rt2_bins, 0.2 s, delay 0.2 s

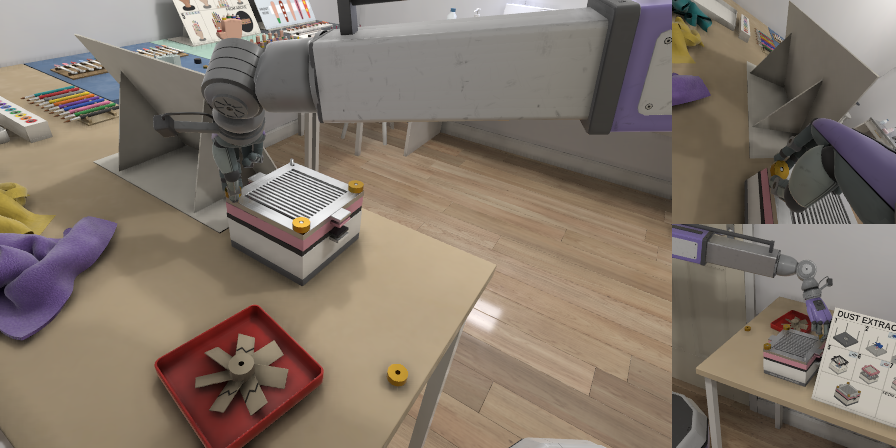R 808 114 876, 0 0 -100, 75 -67 0, 16, tips 15 31 121, 24 63 123, 5 62 122, -8 28 64, -17 31 56. Base. Camera 391 517 1216, 40 -71 -58, -85 -52 5

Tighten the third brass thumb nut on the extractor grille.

0 128 128 128 128 128 127 251 128 128 128 128 128 128 128 128 128 128 128 128 128 128 128 128 128 128
